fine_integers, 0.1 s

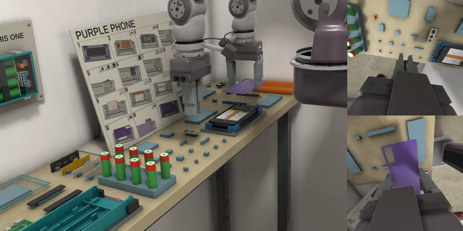R 396 -189 74, 0 -1 -100, -100 0 0, 72. L 359 164 103, 0 0 -100, 0 -100 0, 12. Base. Camera -137 954 394, 54 -78 -31, -83 -55 -7
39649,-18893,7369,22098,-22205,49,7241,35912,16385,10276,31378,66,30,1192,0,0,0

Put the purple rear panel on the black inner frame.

37682,-14849,7206,22119,-22202,-58,6252,35931,16394,10267,31381,63,42,1192,14,16,1
